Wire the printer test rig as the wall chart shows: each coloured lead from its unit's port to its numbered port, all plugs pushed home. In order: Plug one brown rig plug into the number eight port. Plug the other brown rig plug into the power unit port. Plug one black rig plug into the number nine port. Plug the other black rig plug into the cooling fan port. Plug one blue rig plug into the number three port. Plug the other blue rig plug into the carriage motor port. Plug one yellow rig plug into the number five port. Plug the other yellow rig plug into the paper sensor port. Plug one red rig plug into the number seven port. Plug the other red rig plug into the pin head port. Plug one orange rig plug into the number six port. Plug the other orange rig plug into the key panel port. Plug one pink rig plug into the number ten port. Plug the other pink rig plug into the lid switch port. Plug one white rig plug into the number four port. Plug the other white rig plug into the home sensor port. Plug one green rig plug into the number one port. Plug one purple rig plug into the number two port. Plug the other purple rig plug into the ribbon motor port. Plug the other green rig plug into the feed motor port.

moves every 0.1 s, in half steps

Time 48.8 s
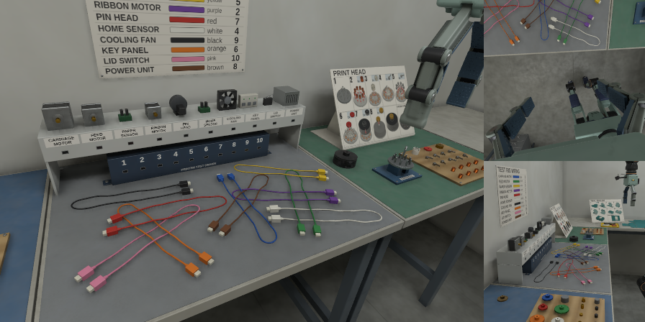C529 R567529340501600500578500563138e639440294

hold
B501501500
B503504500
B506508500
B509513500
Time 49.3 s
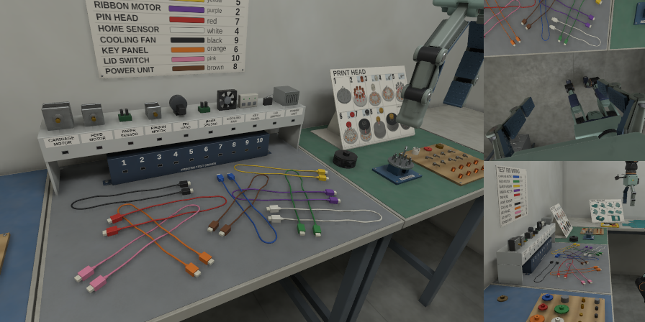C529 R565529340500600500578500563138e637440294

B511517500
B513520500
B516523501
B519526501
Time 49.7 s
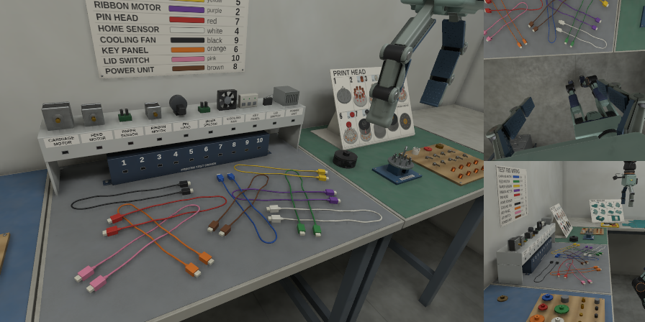C529 R555529339500600500578500563138e627440293

B521529500
B522532500
B523534501
B524535501
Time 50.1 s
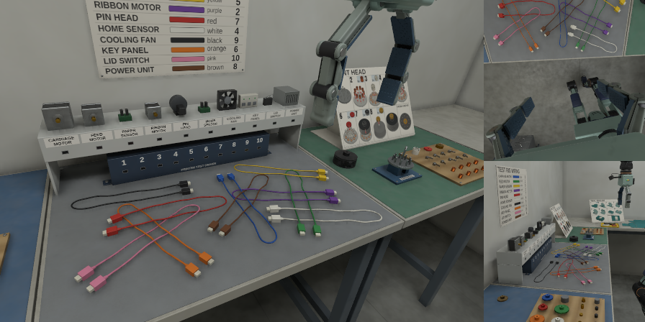C529 R538529338501600500578500563138e610440292

B526536500
B526536500
B527538501
B526538501
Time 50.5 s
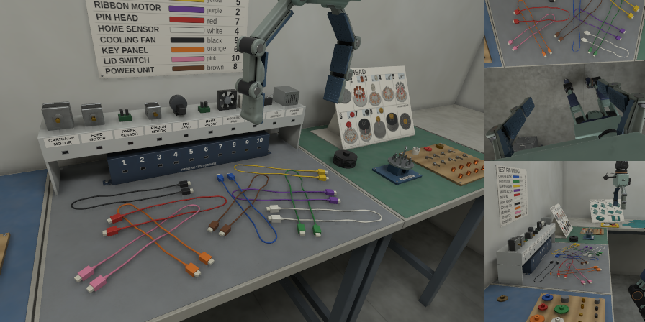C529 R518529336501600500577500563138e590440291

B526537500
B525536500
B525535501
B523533501
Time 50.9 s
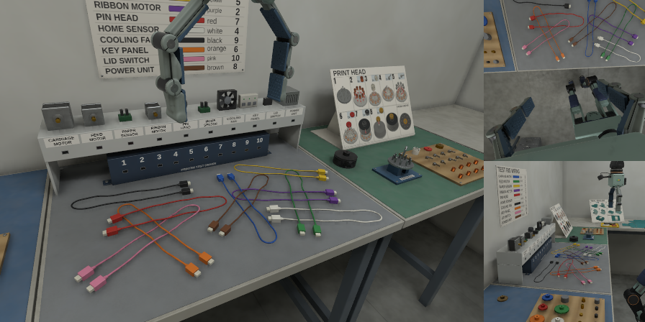C529 R498529335501600500577500563138e570440289

B521531500
B519528500
B518525501
B516522501
